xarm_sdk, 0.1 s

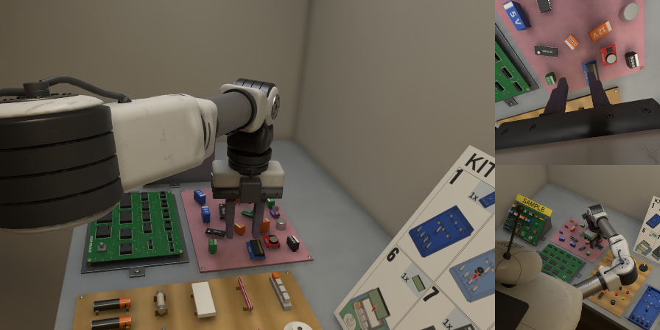R 766 -17 901, 0 1 -100, 96 -29 0, 33. Camera 496 -552 1293, 41 81 -41, 91 -42 7
arm.set_servo_cartesian([766.5, -16.9, 900.5, -179.9, -0.3, 73.3])
arm.set_gripper_position(258)

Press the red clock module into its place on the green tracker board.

arm.set_servo_cartesian([780.6, -16.3, 903.5, -179.5, -0.1, 52.8])
arm.set_gripper_position(305)
